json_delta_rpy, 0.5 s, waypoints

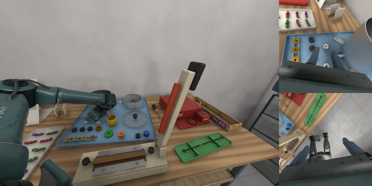R 369 -192 1226, 0 0 -100, 0 -100 0, 110. L 400 506 912, -13 74 -66, 99 16 -1, 40. Base. Head 25 25. Camera 113 39 1287, 82 38 -42, 42 -91 0

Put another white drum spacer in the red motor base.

{"right": {"position": {"x": 0.0, "y": -0.4, "z": -0.3}}, "left": {"position": {"x": -4.2, "y": 46.7, "z": -48.2}, "rotation": {"roll": -0.5, "pitch": -0.3, "yaw": 0.3}}, "base": {"forward": 0.0, "left": 0.1, "turn_left": 0.0}, "head": {"pan": -0.2, "tilt": 0.0}}
